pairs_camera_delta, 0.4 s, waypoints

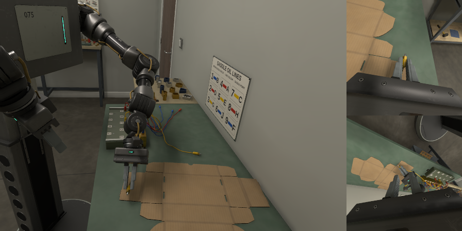R -271 65 518, 18 69 70, -79 -33 52, 27. L -145 230 733, -4 95 -32, -100 -5 -3, 10. Base. Camera 1496, 9 -89 -44

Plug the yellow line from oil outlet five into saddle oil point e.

R: position x=+0 y=+0 z=+0 | L: position x=+17 y=-57 z=-1 rotation rx=-1.6 ry=+28.4 rz=-7.4 grip=-10 | base forward=+0 left=+0 turn_left=+0.0
